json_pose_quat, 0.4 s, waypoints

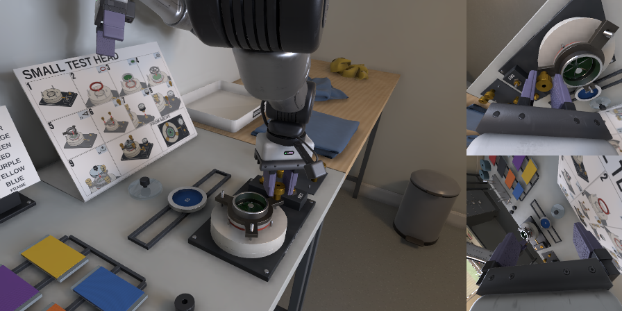R 374 42 315, 3 54 -84, 37 -79 -50, 94. L 36 272 103, 0 0 -100, 100 7 0, 28. Base. Camera 204 797 464, -13 -87 -49, -99 11 6
{"right": {"position": [0.374, 0.042, 0.315], "rotation": [0.276, -0.943, -0.176, -0.065], "gripper": 0.094}, "left": {"position": [0.036, 0.272, 0.103], "rotation": [0.002, -0.682, -0.731, -0.002], "gripper": 0.028}, "base": [0.000, 0.000, 0.000]}

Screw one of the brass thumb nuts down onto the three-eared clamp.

{"right": {"position": [0.375, 0.042, 0.315], "rotation": [0.271, -0.944, -0.177, -0.067]}, "left": {"position": [0.037, 0.272, 0.102], "rotation": [-0.002, -0.638, -0.770, -0.001], "gripper": 0.041}}
